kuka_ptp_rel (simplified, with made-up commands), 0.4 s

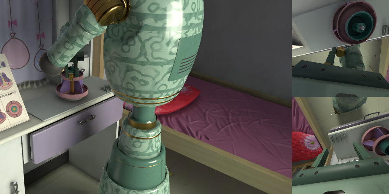R joints 57 51 -75 122 99 -110 107, 354 -212 212, 0 -1 -100, 6 100 -1, 80. L joints 40 13 -57 96 86 -132 81, 393 47 158, 0 -1 -100, -47 -88 1, 28. Torso joints 426. Base. Camera -647 1036 752, 48 -77 -43, -82 -57 11

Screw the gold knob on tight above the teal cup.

L: PTP_REL {A1 5.97, A2 -4.30, A3 -0.22, A4 -4.22, A5 6.07, A6 -4.49, A7 33.88}
L: GRIP(0.3)
